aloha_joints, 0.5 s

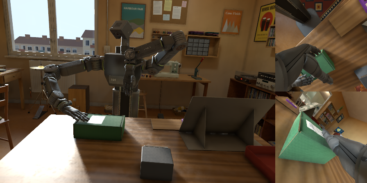R joints 67 59 -90 95 140 -27 -76, 532 -155 46, 17 38 -91, 36 84 41, 22, tips 47 87 63, 23 118 85, 3 127 88, -15 122 82, -34 104 70. L joints 136 32 -116 134 99 -69 -73, 408 109 241, 82 14 -56, 54 14 83, 81, tips 12 11 103, 17 -89 104, 3 -90 105, -11 -90 102, -24 -88 86. Torso joints 654. Base. Camera 1441 236 494, -96 -8 -25, -10 99 6
[2.372, 0.563, -2.017, 2.347, 1.729, -1.203, -1.282, 1.00, 0.012, 0.011, 0.103, 0.017, -0.089, 0.104, 0.003, -0.090, 0.105, -0.011, -0.090, 0.102, -0.024, -0.088, 0.086, 1.177, 1.037, -1.574, 1.663, 2.443, -0.479, -1.319, 0.28, 0.047, 0.087, 0.063, 0.023, 0.118, 0.085, 0.003, 0.127, 0.088, -0.015, 0.122, 0.082, -0.034, 0.104, 0.070, 0.654, 0.000, 0.000, 0.000]

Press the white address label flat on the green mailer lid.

[2.371, 0.563, -2.017, 2.346, 1.729, -1.202, -1.283, 1.00, 0.012, 0.011, 0.103, 0.017, -0.089, 0.104, 0.003, -0.090, 0.105, -0.011, -0.089, 0.102, -0.023, -0.088, 0.086, 1.172, 1.127, -1.669, 1.918, 2.293, -0.297, -1.188, 0.28, 0.046, 0.087, 0.063, 0.023, 0.121, 0.081, 0.004, 0.129, 0.085, -0.015, 0.122, 0.081, -0.034, 0.104, 0.071, 0.654, 0.000, 0.000, 0.000]
